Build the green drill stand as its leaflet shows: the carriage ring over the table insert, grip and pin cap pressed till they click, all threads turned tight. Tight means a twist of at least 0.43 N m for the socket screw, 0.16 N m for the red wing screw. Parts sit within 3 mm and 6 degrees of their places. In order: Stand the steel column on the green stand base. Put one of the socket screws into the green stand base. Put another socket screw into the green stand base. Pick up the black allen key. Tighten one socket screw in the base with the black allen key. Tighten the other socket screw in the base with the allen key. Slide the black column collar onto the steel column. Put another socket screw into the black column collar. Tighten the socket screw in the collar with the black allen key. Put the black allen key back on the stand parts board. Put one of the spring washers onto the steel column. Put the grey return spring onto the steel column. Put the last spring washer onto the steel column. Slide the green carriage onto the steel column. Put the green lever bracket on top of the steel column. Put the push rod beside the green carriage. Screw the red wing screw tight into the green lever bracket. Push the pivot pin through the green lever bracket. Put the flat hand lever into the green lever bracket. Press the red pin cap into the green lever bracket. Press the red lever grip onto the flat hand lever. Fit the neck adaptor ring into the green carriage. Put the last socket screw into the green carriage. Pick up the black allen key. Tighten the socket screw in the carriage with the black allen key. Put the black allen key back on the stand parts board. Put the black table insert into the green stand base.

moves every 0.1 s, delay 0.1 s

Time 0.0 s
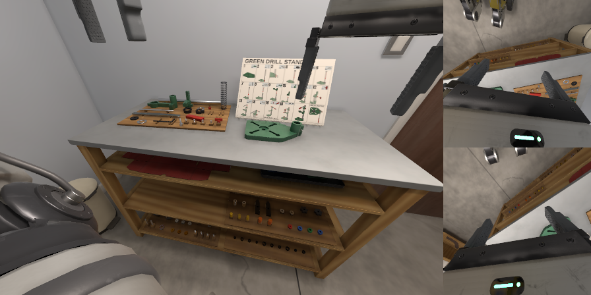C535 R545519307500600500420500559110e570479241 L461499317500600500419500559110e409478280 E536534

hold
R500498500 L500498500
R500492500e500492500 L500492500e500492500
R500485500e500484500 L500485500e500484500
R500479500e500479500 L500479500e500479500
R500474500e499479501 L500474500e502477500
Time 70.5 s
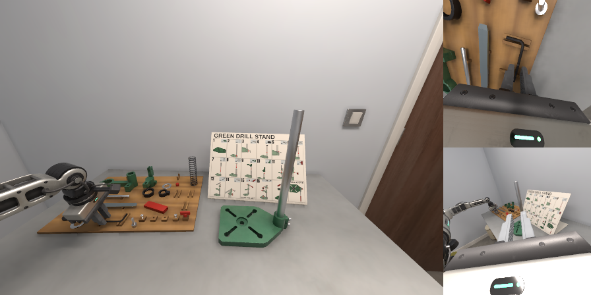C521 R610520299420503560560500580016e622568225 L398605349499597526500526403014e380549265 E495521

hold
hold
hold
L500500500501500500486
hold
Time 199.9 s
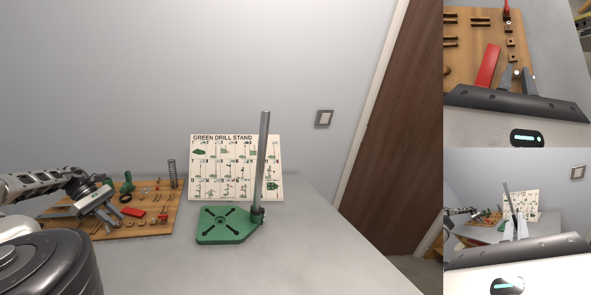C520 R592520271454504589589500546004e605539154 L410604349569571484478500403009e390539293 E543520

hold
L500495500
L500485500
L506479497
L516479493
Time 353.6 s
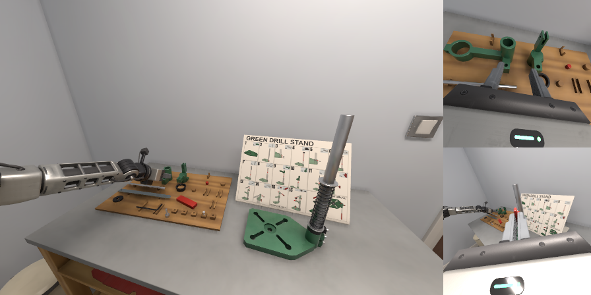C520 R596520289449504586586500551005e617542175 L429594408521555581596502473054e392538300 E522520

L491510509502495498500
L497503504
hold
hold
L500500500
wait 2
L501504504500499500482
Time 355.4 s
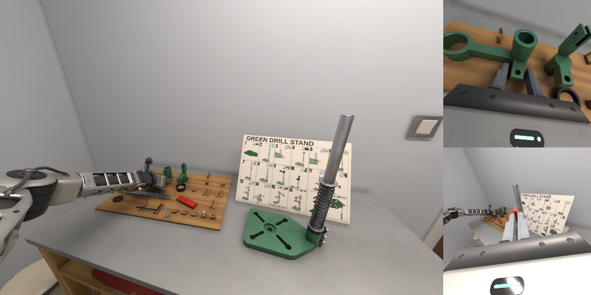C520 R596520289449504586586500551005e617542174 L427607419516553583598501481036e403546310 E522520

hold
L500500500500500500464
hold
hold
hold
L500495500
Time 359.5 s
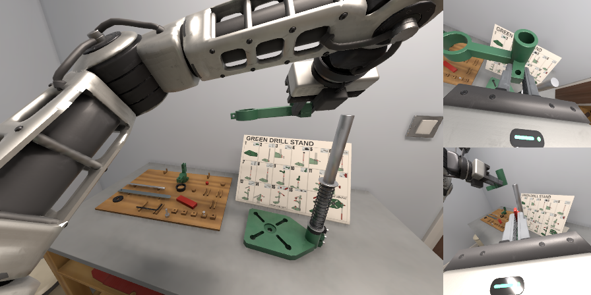C520 R596520289449504586586500551005e617542174 L551507337518554582598492484022e472494305 E522520

L544490480502510505500
L536500484503510505500
L525504490503508504500
L512503496
L504500498501502501500
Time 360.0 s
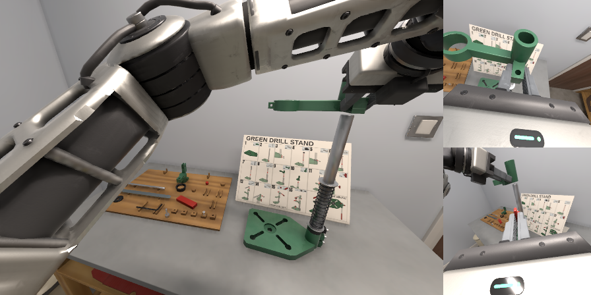C520 R596520289449504586586500551005e617542174 L567506330526554580595499470022e484494298 E522520

hold
hold
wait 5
L500501500502500501500
L500503499502499501500
L500505499
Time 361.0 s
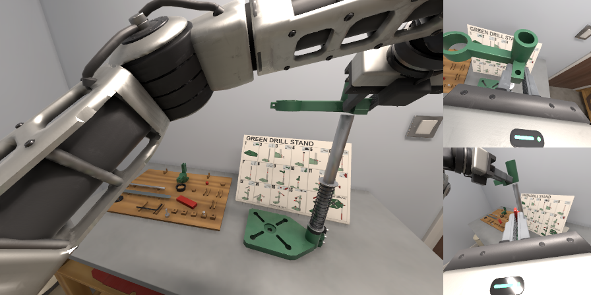C520 R596520289449504586586500551005e617542174 L568507329526553581595500469022e484494298 E522520

L500505499501500501500
L499505500
L499505500
hold
hold
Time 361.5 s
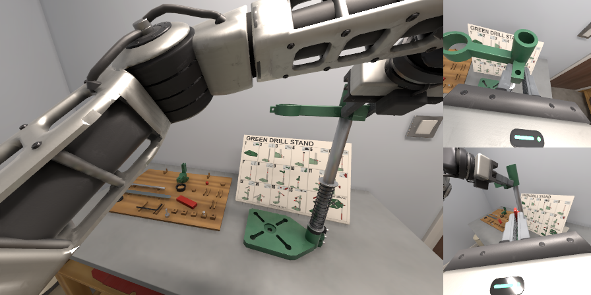C520 R596520289449504586586500551005e617542174 L568510329525553581595501469022e484495299 E522520

hold
hold
L500519499e498503504
L500539499e498509510
L500548500e499514512
L499547500
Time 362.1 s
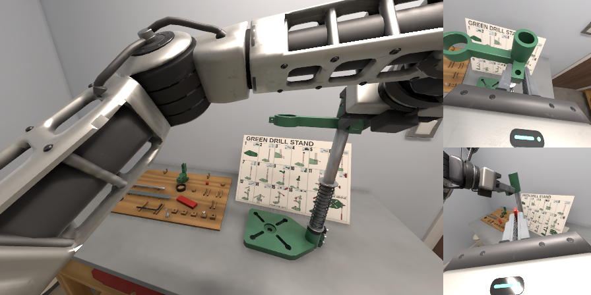C520 R596520289449504586586500551005e617542174 L568519329526552581595501469022e484497301 E522520

L499547499
L499546500
L499542500
L499536499
L500526499
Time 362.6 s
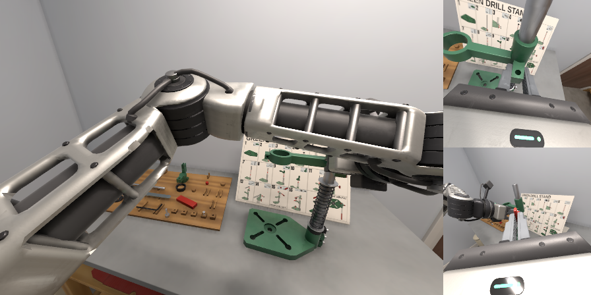C520 R596520289449504586586500551005e617542174 L568543329526552581595501469022e485506307 E522520

L500516500
L500506499
L499501499
hold
hold
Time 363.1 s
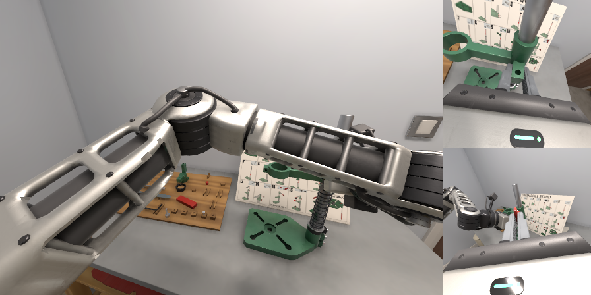C520 R596520289449504586586500551005e617542174 L568552329526552581595501469022e487510308 E522520

L500500500500500500511
hold
hold
hold
L499499499
L496493490
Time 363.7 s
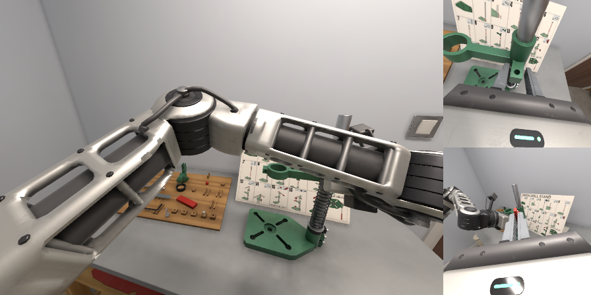C520 R596520289449504586586500551005e617542174 L567552329526552581595501469033e486510308 E522520

L493487480
L488482475497500503500
L482479477495500507500
L472474488492501510500
L463470500491501511500
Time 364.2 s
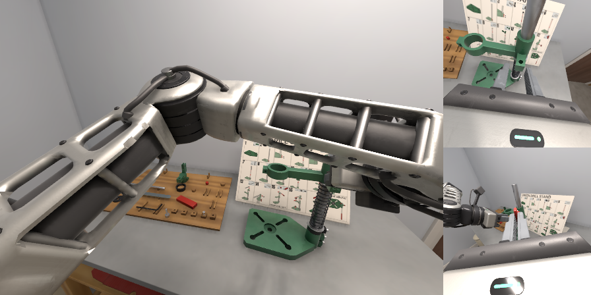C520 R596520289449504586586500551005e617542175 L561543319522558578595506469033e484505306 E522520

L459470512491500510500
L460472521492500510500
L461479529493500509500
L462487534494499507500
L461497536495499505500
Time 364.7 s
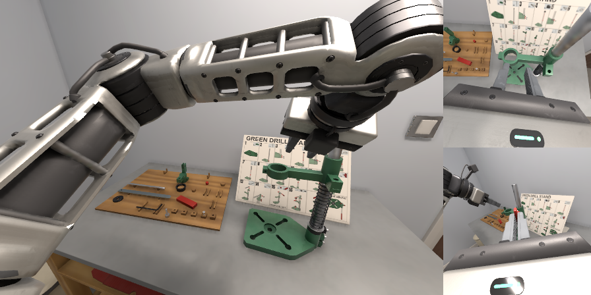C520 R596520289449504586586500551005e617542174 L538529331510573568592518466033e463499312 E522520

L461504537497499504500
L461509538498498502500e463509509
L462512538
L463513537500498499500
L464515537501497498500
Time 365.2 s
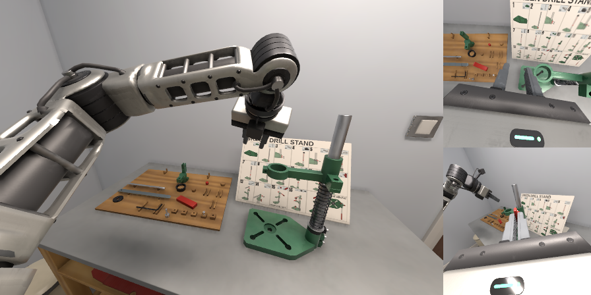C520 R596520289449504586586500551005e617542175 L519533349507575565592520468033e446504316 E522520

L465516537502497496500
L465517537503497495500
L464519536503497495500
L465520535503497495500
L465523533503497494500
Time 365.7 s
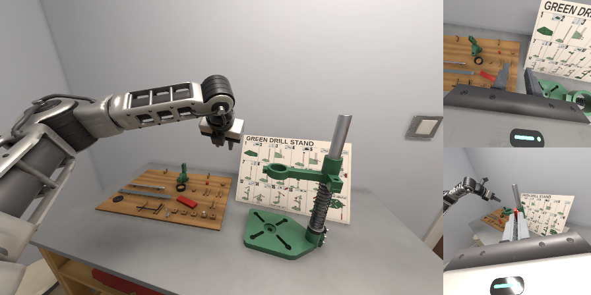C520 R596520289449504586586500551005e617542174 L500542369509572569595514473033e427515318 E522520

L465526530503498494500e468520492
L465529527503498495500
L465531526503498495500
L464532525503498495500
L464532524503499496500
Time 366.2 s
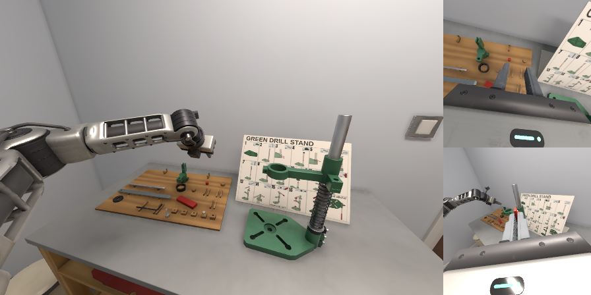C520 R596520289449504586586500551005e617542174 L481557385513567573597505478033e410526314 E522520

L464532523502499497500
L464533523501499498500
L464534522501499498500
L465534522e490509492
L465535522501500499500e493506494
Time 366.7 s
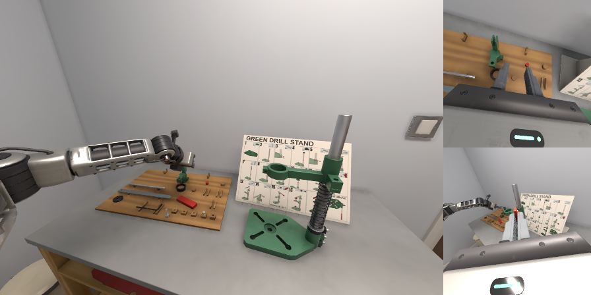C520 R596520289449504586586500551005e617542174 L461576397515565575598501480033e400536308 E522520

L466534521e496508497
L471532518
L480526515
L489516510
L495507504
